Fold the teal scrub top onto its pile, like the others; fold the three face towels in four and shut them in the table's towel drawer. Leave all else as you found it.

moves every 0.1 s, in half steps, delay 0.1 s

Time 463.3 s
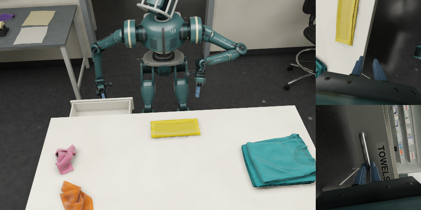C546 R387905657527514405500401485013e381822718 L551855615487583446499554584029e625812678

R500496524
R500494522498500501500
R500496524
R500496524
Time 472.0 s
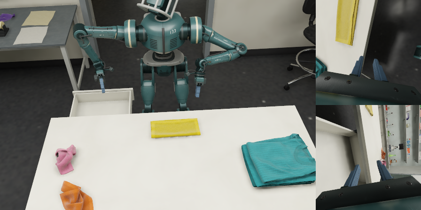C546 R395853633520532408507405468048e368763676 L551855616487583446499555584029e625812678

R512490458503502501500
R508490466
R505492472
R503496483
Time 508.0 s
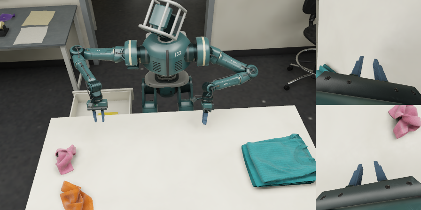C546 R404835549501594466400500497033e369776634 L556855557487583446498554584029e630812620

R481508472498506501500
R469514458498508501500
R462518446497510499500
R455520436496512501500
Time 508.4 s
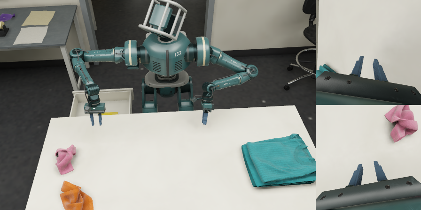C546 R399836542499594465400500501033e369778631 L556855557487583446498554584029e630812620

R450522430496512501497
R448522429496514501500
R447522427497514502500
R448522426497514502500
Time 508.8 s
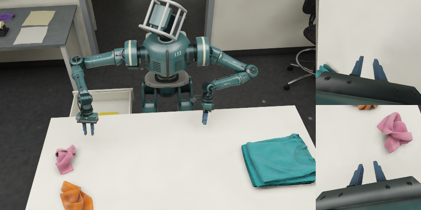C546 R389841527496593463401500511030e370786622 L556855557487583446498554584029e630812620

R448522426494512502500
R447522427494514502500
R448520429494514502500
R453520433497512502500
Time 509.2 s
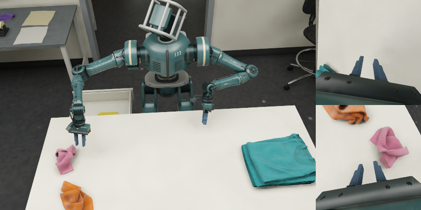C546 R378846512492592461402500521030e373794610 L556855557487583446498555584029e630812620

R459516439497512502500
R467514450497510502500
R473510463496506501500
R484504480
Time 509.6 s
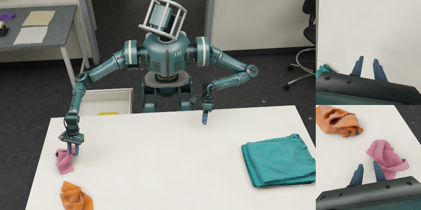C546 R370850500488591460404500528030e379799599 L556855557487583446498554584029e630812620

R496500493498502501500
hold
hold
hold
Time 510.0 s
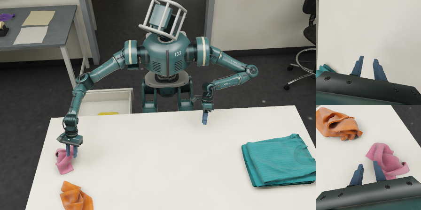C546 R368850499488591459404500529030e381800596 L556855557487583446498554584029e630812620

hold
R501506494500502500500
R501512487500504500500
R503520479498506501500
R503524476498508501500
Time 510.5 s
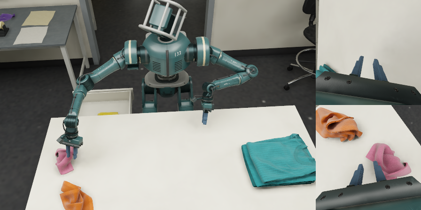C546 R369851497487591460405500531030e382801595 L556855557487583446498554584029e630812620

R504528473498508501500
R504530471497510502500
R505532468496510501500
R503532472497510499500
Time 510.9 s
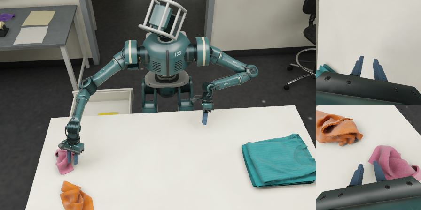C546 R370858491483590459407500537030e386803590 L556855557487583446498554584029e630812620

R496530479498508501500
R488528486498506501500
R479524495
R472520502
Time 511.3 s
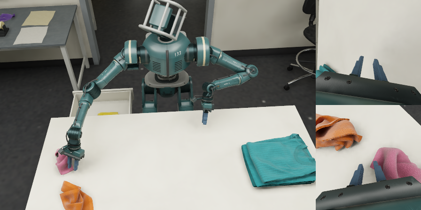C546 R368864487481589459409500542030e392806584 L556855557487583446498554584029e630812620

R474514508
R480508509
R489502505
hold
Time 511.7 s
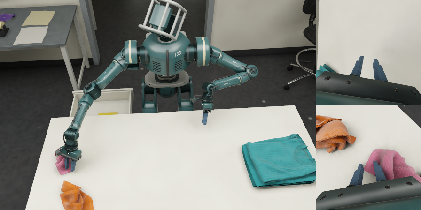C546 R363866488481589459409500542029e393807583 L556855557487583446498554584029e630812620

hold
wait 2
R494502502
R491502504
R491502504
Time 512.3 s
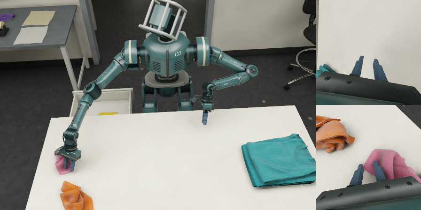C546 R362867489481589459409500542029e393806583 L556855557487583446498554584029e630812620

R491502504501500502500
hold
hold
hold
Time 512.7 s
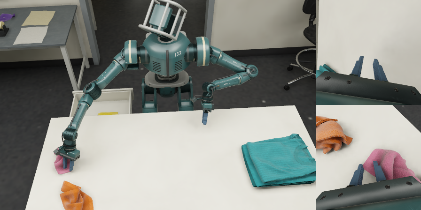C546 R361867489481589459409499542029e393806583 L556855557487583446498554584029e630812620

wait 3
R500502500
R500506500
R500508500
R500508500
R500508500
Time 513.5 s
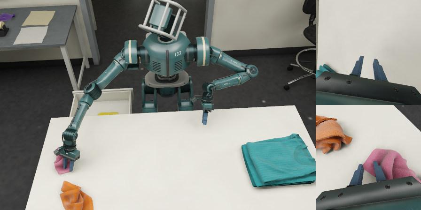C546 R361868489481589459409499542029e393807583 L556855557487583446498554584029e630812620

R500510500
hold
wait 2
R500510500500500500497
hold
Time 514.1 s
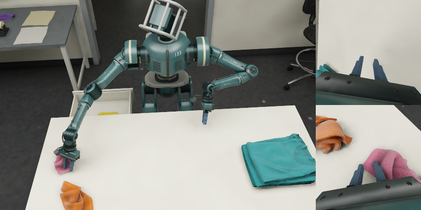C546 R361868489481589459409500542029e393807583 L556855557487583446498555584029e630812620

hold
hold
R499510503502500499497
hold
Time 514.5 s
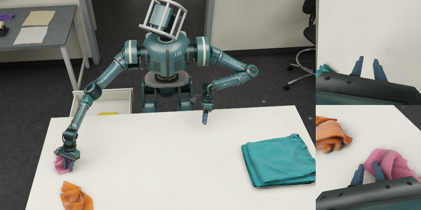C546 R361868489481589458409500542024e393807583 L556855557487583446498555584029e630812620

R499510503503500501497
hold
R501510502502500499497
hold
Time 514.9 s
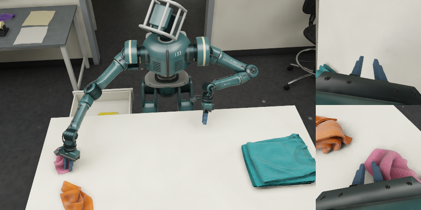C546 R361868489480589459409500542018e393807583 L556855557487583446498555584029e630812620

R499510503500500500497
hold
R499510503503500501492
R498510501503500501492
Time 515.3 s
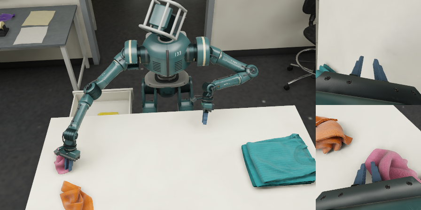C546 R361868489481589458409500542011e393807583 L556855557487583446498555584029e630812620

R500510500
R501510502502500499495
hold
hold
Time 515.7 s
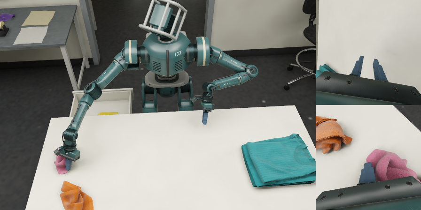C546 R361868489480589458409500542000e393807583 L556855557487583446498555584029e630812620

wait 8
R501498502502500499510
R504490502502500499515
R505480504502500499500
R509470503502500499520
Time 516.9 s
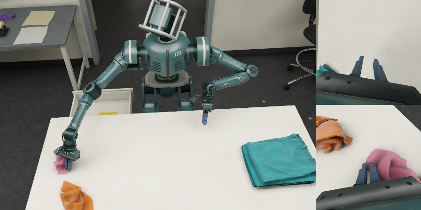C546 R361867489481589459409500542013e393807584 L556855557487583446498554584029e630812620

R511466502
R514466503500500500520
R512472504
R512478504
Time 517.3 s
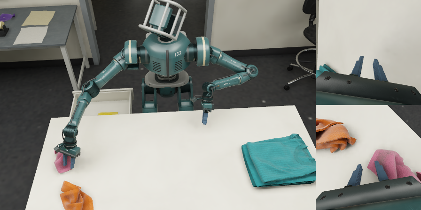C546 R363860490481589459409500542041e390805586 L556855557487583446498554584029e630812620

hold
hold
hold
R502500499
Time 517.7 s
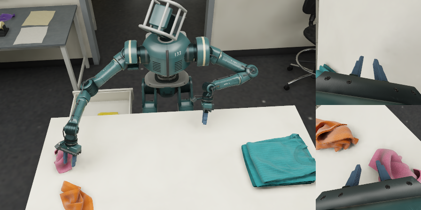C546 R365857490481589459409500542044e388804587 L556855557487583446498554584029e630812620

hold
hold
hold
R502500499
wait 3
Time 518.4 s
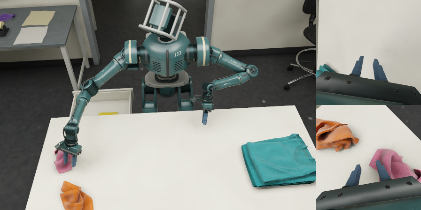C546 R365857490481589459409500542044e388804587 L556855557487583446498554584029e630812620

R491496504500506500500
R482490509500512500497
R471486517500520500500
R464484522498524501500
R458482523498528501500
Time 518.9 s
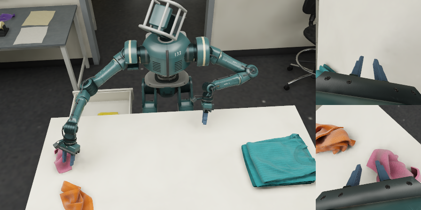C546 R362856492478589461413500549041e387803588 L556855557487583446498554584029e630812620

R461484521500528500500
R469500511500520500500
R477520498500510500500
R483536490
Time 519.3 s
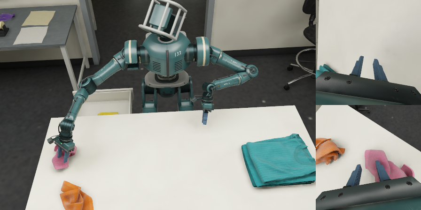C546 R354853496471589465423500564041e386802589 L556855557487583446498555584029e630812620

R487540487
R489534488
R492524491
R497512495
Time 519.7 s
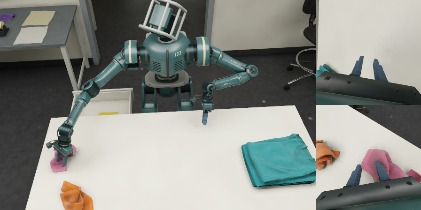C546 R351861494471589466424500565041e391804584 L556855557487583446498554584029e630812620

R499506498
hold
hold
hold
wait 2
